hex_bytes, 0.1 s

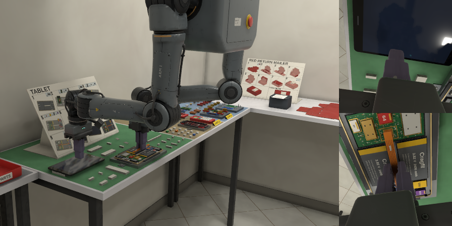R -98 540 1490, 1 100 0, -86 0 51, 9. L -314 521 1323, 1 100 0, 51 -1 86, 0. Base. Camera 583, 1 26 97, 100 -3 0

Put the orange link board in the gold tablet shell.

802803806800800800EE4800800800800800800FF5800800800
